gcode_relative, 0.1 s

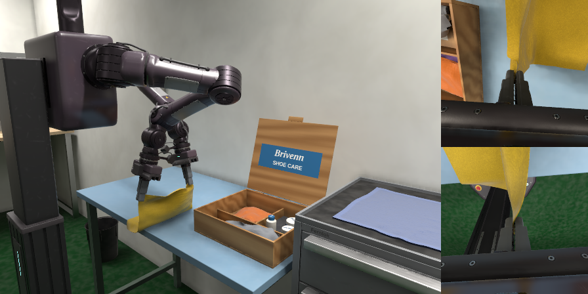R 178 -134 130, -28 5 -96, 0 -100 -5, 2. L 403 -127 129, 0 -28 -96, -1 96 -28, 2. Base. Camera -363 -1035 523, 71 68 -21, 69 -72 0

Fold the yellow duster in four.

T1 G91 G1 X-0.1 Y8.1 Z-5.2 A-1.9 B0.3 C1.0 S0.5
T2 G91 G1 X-0.6 Y8.2 Z-4.4 A-1.9 B0.2 C0.2 S0.0
